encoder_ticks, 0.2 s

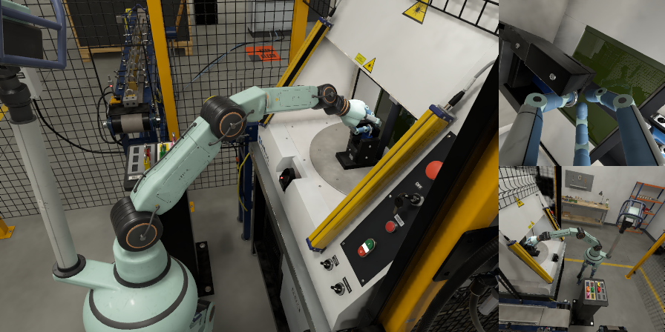R joints 48 39 55 -28 26 42, 501 -657 298, 35 -79 -50, 19 -47 86, 16, tips 0 -19 146, 13 7 144, -12 7 144. Torso joints 235. Base. Camera -564 -414 929, 75 14 -64, 20 -98 2
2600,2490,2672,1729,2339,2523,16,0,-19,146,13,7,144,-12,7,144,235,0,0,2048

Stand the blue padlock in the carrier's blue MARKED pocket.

2601,2491,2661,1740,2347,2511,3,0,-12,144,8,4,142,-7,4,142,235,0,0,2048
